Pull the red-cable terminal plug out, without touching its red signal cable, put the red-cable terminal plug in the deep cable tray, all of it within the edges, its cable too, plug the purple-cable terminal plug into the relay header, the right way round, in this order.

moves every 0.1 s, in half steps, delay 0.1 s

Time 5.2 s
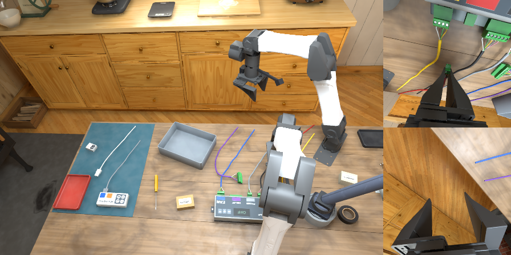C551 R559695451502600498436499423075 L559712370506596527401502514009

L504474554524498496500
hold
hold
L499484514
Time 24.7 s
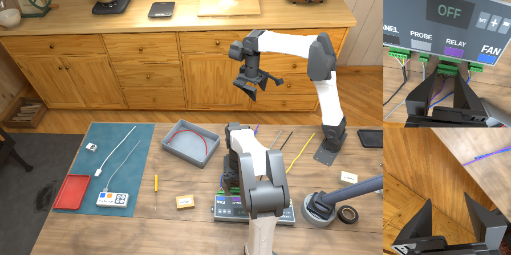C551 R559695451502600498436499423075 L522716353500600495401500514040

L499496486
hold
hold
hold
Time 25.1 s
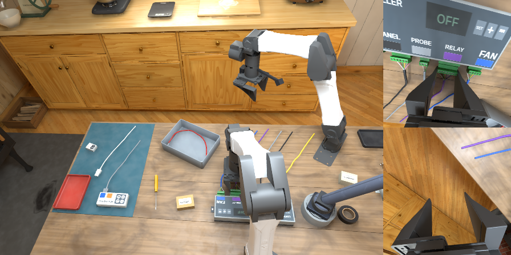C551 R559695451502600498436499423075 L521716352500600495401501515040

hold
hold
L498494494502498500500
L497492488500498500500
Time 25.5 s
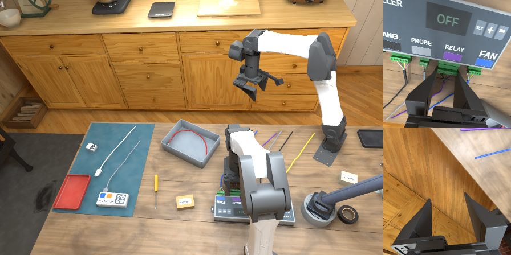C551 R559695451502600498436499423075 L521716351500600495401501515040

L499494480494498500500
L500496470488500499500
L499496458482500499500
L500494442476500500500
L498486414462498501500
L495478382446498500500
L495466348430498501500
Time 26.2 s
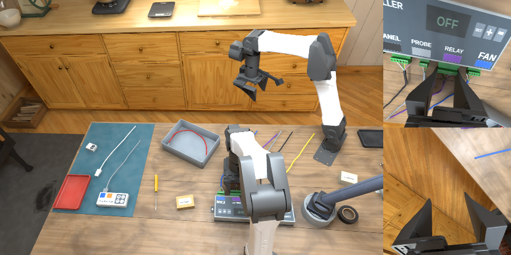C551 R559695451502600498436499423075 L521716350499600493401500515040

L496452314410498501500
L497428272388500500500
L498406237370500500500
L500400231365500498500
L501402239369500498500
L501422267386500499500
L499442296402500497500
L499448300406500499500
hold
L497448300
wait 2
L498454310412500503500
L499458322418502504500
